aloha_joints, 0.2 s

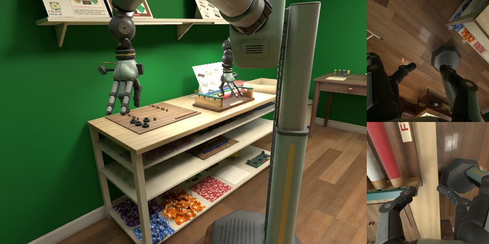R joints 64 112 -102 124 -54 -12 -48, 198 -526 126, 0 -1 -100, -82 57 -1, 44, tips 0 -34 146, 23 102 129, 0 27 147, -23 101 131. L joints 132 66 -132 122 -79 12 -129, 424 367 300, 0 0 -100, 0 -100 0, 50, tips 0 35 145, 23 -98 133, 0 -33 147, -23 -99 133. Torso joints 849. Base. Camera 57 1038 503, 26 -90 -34, -96 -26 -5
[2.300, 1.156, -2.311, 2.125, -1.380, 0.201, -2.259, 0.40, 0.000, 0.035, 0.145, 0.023, -0.098, 0.133, 0.000, -0.033, 0.147, -0.023, -0.099, 0.133, 1.118, 1.959, -1.783, 2.172, -0.940, -0.207, -0.829, 0.35, 0.000, -0.034, 0.146, 0.023, 0.102, 0.129, 0.000, 0.027, 0.147, -0.023, 0.101, 0.131, 0.849, 0.000, 0.000, 0.000]

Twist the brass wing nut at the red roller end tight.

[2.298, 1.154, -2.312, 2.122, -1.379, 0.202, -2.260, 0.40, 0.000, 0.035, 0.145, 0.023, -0.102, 0.129, 0.000, -0.033, 0.147, -0.023, -0.102, 0.129, 1.115, 1.912, -1.766, 2.212, -0.963, -0.240, -0.749, 0.30, 0.000, -0.029, 0.145, 0.023, 0.102, 0.129, 0.000, 0.026, 0.146, -0.023, 0.103, 0.129, 0.849, 0.000, 0.000, -0.001]
